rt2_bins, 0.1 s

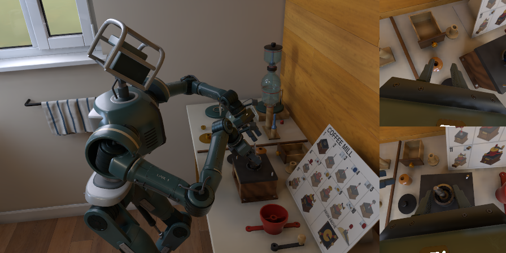R 503 47 145, 57 27 -77, 43 -90 0, 49. L 511 255 113, 59 -24 -77, -37 -93 1, 40. Base. Camera 485 -1078 933, -17 85 -50, 98 17 -6

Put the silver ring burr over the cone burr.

0 128 128 127 128 128 128 161 128 128 128 128 128 128 162 128 128 128
